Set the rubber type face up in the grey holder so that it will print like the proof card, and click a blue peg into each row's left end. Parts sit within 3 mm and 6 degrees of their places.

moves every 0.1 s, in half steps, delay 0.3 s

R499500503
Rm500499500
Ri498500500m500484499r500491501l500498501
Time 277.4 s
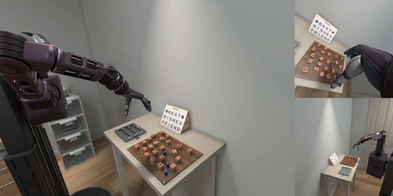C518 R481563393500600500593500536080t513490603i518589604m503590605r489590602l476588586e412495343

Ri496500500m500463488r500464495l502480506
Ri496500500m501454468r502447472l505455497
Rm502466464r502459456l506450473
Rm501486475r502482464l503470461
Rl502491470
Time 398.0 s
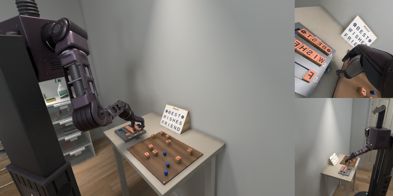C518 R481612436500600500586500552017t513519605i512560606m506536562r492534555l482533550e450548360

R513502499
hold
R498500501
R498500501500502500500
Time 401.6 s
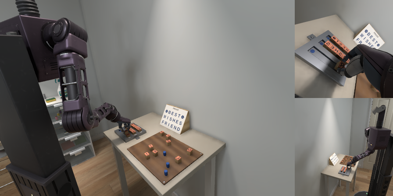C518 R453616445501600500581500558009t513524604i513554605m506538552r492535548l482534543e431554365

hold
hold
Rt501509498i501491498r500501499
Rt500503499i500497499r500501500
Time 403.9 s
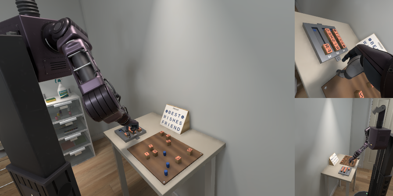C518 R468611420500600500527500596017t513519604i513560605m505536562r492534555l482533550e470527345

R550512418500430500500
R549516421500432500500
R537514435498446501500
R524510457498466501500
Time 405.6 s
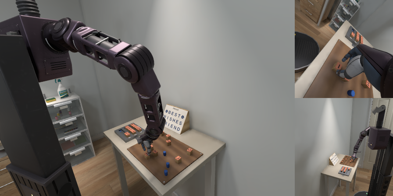C518 R485617392500600499450500587015t513520604i513559605m505536562r492534556l482533550e487512352

R498504501t500501500i500498500
R499502503t501505499i501494498m500500499r500500499
R499502503t501509497i502490496m500500497r500500497l500500498
Rt501512496i502489496l501500498
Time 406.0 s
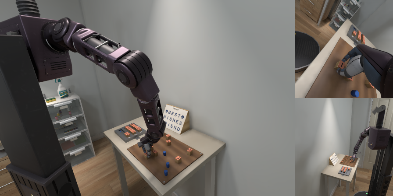C518 R484619392500600499450500587010t513523605i513555606m505536562r492534556l482533550e486514353

R498492501i501490497m500500497l501500498
R498480501i501490497m500500497r500500498l501500498
R494466510502492499500t501511497r500500498l500500498
R483454526500480500500i501489497m500500497r500500498l500500498
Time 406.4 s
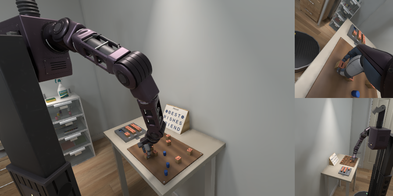C518 R485619392500600499450500587008t513524604i514554605m505536559r492534553l483533548e486514353

R469456550501462502500
R454472572501442502500m500500498r500500498l500500498e531496549
R447488585500428500500e519524558
R442496591500422500500m500501498r500500498l500501499
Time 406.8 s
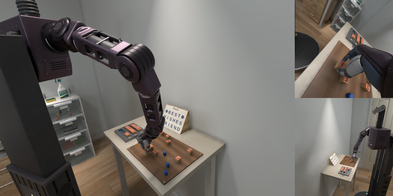C518 R482612396500600500442500581008t513524604i513554605m505537556r492534551l483533546e492507356

R441498594500420500500
R443498593499420498500
R444498595499418498500r499501499l500501499
R444500595499420498500
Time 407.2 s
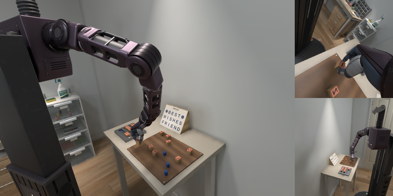C518 R471610413499600501410499543009t513524604i513554605m505537554r492534549l482533544e495515369

R442502596500420500500
R440508592500422500500e465548633
R447512581500430500500r500501499l500501500e466526634
R460510562500446500500e471510611
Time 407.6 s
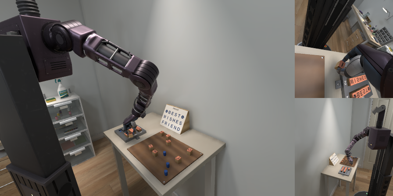C518 R460610432500600500401500486009t513524604i513554605m505538553r491535548l482534543e491528390

R477506536500468500500e480500569
R488504516500486500500e490500531
hold
hold
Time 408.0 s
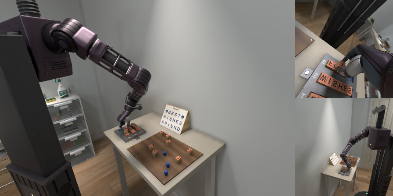C518 R450612448500600500417500444009t513524604i513554605m505538553r491535547l482535543e485532413

R497498499
R497504499500500500500
R497518499500498500500e495500512
R497528499e489502518
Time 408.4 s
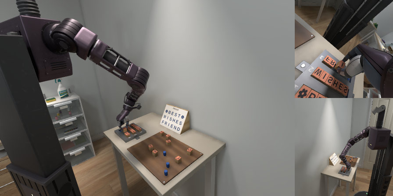C518 R450613448500600500419500442009t513524604i513554605m505538553r491535547l482535543e484532414

R498528501e487506514
R499522498
R500512496
R502506496
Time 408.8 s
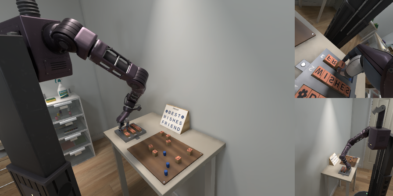C518 R450617449500600500419500441009t513524604i513554605m505538553r491535547l482535543e482532416

R501502497500500500500
hold
hold
hold
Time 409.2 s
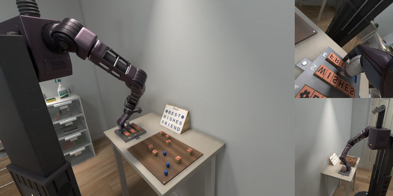C518 R450619448499600500419499441009t513524604i513554605m505538553r491535547l482535543e482533416

Rt500510497r500501500
hold
hold
R497498499
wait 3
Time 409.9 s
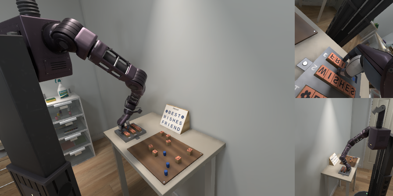C518 R450619448499600500419499441009t512524604i513554605m505538553r492536547l482535543e482533416

Rt500506499i501493499
Rt500501500i500499500
Rt500498500i500502500
Rt500496500i500504500
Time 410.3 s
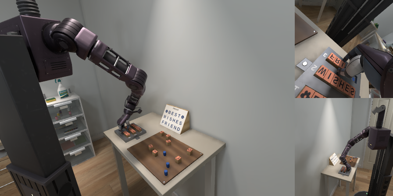C518 R450619448499600500419499441009t512524604i513554605m505538553r492536547l482535543e482533416

hold
Rt500498500m500500501r500500501l500500501
Ri500502500m500499505r500498503l500498502
Rt501499500m500500505r500499502l501497503
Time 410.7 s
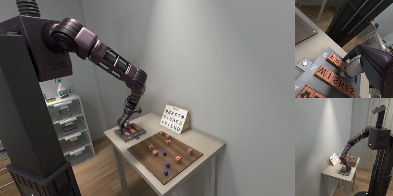C518 R450619448499600500419499441014t512521604i512558606m505537553r492536547l482535543e482533416

R497494499m500500505r500499505l501499504
R497480499m500500504
R505470493499506498500m500499503r500500502l500499502
R516470479498518497500m500500502r500500502l500500501
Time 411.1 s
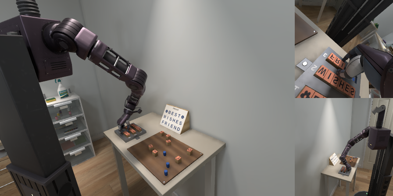C518 R450619448499600500419499441016t513520604i513560606m505537558r492535551l482533546e482533416

R534474460495536496500m500500502l500500501
R553480435492556498500l500500501
R565486421489568497500r500500501l500500501
R571492415487574498500
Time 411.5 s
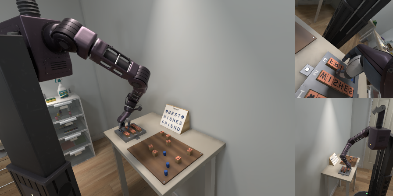C518 R454613443502600498412500452016t513519604i513560606m505536561r492534554l482533549e488529409

R571498418487574498500r500499501
R572500417487576501500
R574500416488576502500
R574502416489574504500
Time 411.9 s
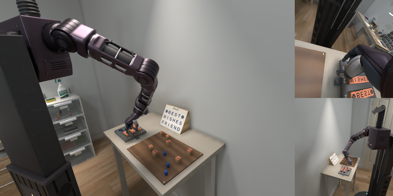C518 R468611426500599489400500501016t513519604i513560606m505536562r492534555l482533550e496520389

R573508414489572504500
R575514413490574506500
R569516424491568505500
R549514444494550506500
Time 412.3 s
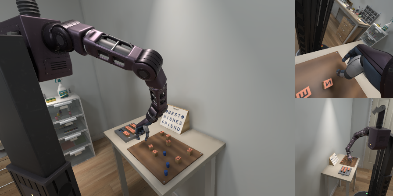C518 R485612406488598483418500557016t513519604i513560606m505536562r492534555l482533550e497513374

R528510468498530504500
R509504488498514501500
R502500499
hold
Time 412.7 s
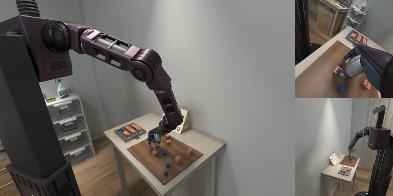C518 R494615396479597485439499580016t513519604i513560606m505536562r492534555l482533550e495515368

hold
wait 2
R495500503
hold
hold
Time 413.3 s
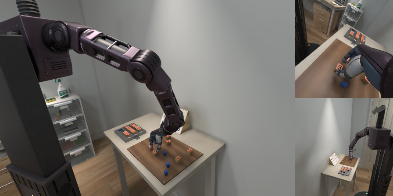C518 R495615395479597485441500581016t513519604i513560606m505536562r492534555l482533550e495515368

hold
R498508501
R498518501t500504501i500494500
R498520501
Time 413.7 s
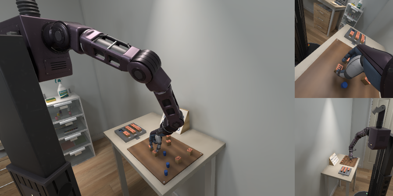C518 R494615396479597485441500581016t513519604i513560606m505536562r492534555l482533550e495515368

R498516501t500504500i500493499
R499512503t500505500i501493500
Rt500503499i501496499
R498504501t500508498i501493498m500500499r500500499l501500499
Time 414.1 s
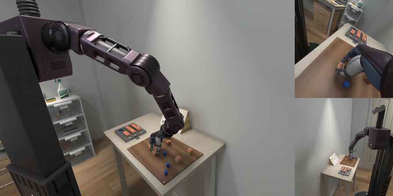C518 R494619396479597485441500581010t513522605i513554606m505536562r492534555l482533550e493519370

Rt501512496i502489496m500500497r500500497l501500498
Rt501513496i502488496
R498498501m500500497r500500497l501500498
R498486501m500500497l500500498
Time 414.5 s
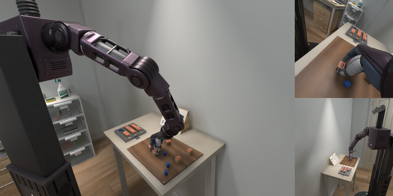C518 R494620396479597485441500581009t513523605i513553605m505536561r492534554l482533549e492520370

R496472505500502500500r500500498
R487458517500514500500m500500497r500500498l500500498
R470454536500528500500
R449464559500548500500m500500497r500500498l500501498
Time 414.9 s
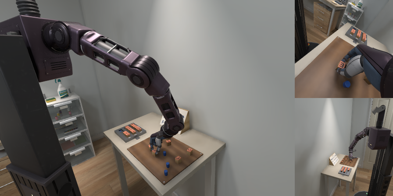C518 R494616396479597485442500581008t513524604i514553605m506537557r492533551l482533546e494517369

R431480581501564502500
R421492591501574502500
R417498593500576500500m500501499r500501499l500501499
R416500592500576500500
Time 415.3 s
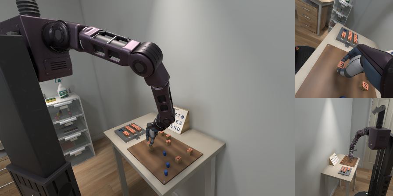C518 R485610407476597492469500595008t513524604i514553605m506537554r492533549l482534544e496508364

R419500588500576500500
R422500589500576500500
R423500590501578497500t502512497r500501499
R423506590501576497500e322632507
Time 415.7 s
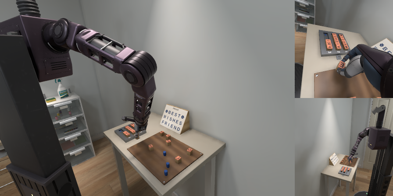C518 R466610429474596507529501596009t513524604i514553605m506538553r492534548l482535543e485520356

R423512588499574498500e313616540
R438514572500558500500e344582553
R458512552502540499500r499501499e388548546
R478510526501522497500
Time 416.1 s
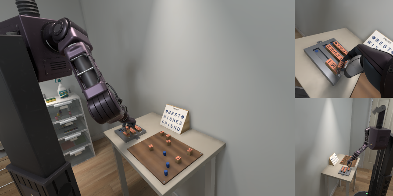C518 R453611445481597517569501573009t514524604i514553605m506538553r492535547l482535543e451546357

hold
R499500503
hold
R498502504
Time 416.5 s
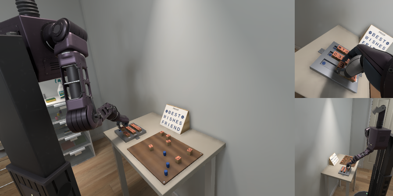C518 R447612452485597521581500558009t514524604i514553605m506538553r491536547l482535543e436552363

R497514502501500497500
R498524501500500496500
R500528500
R500524500
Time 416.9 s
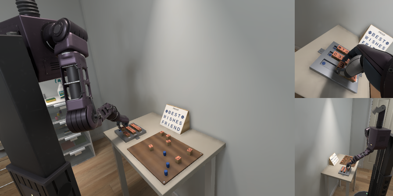C518 R447614452486597521581499558009t514524604i514553605m506538553r491536547l482535543e435553363

R500518500
R501510497
hold
hold
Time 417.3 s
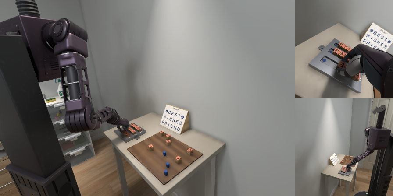C518 R448618451487597521581498558009t514524604i514553605m506538553r491536547l482535543e433553365

hold
Rt500506499i500494499
Rt499500500i500499500
Rt500498500i500502500
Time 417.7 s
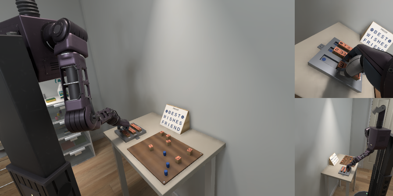C518 R448619451487597521581498558009t514524604i514553605m506538553r491536547l482535543e434553364

Rt500496500i500504500
Rt500496500i500504500
Rt500498500i500504500m500500501r500499501l500500501
Rm500499505r500498503l500499503
